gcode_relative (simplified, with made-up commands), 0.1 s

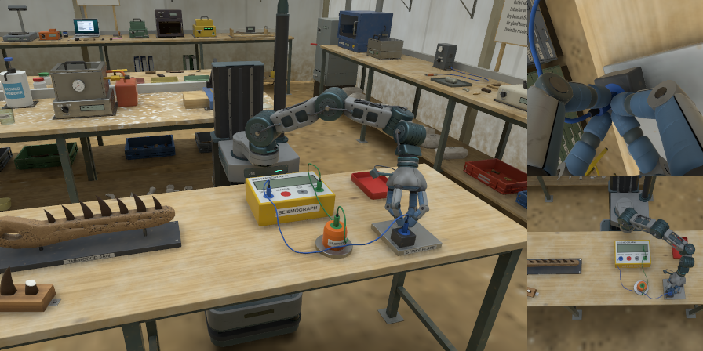R 702 313 80, 49 -22 -85, -33 85 -41, 8, tips 0 -19 155, 8 0 153, 0 8 153, -18 0 154. Base. Camera 1512 -336 695, -86 24 -44, 26 97 1

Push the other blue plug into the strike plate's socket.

G91 G1 X0.2 Y0.2 Z-1.0 A0.0 B0.0 C0.0 S0.0
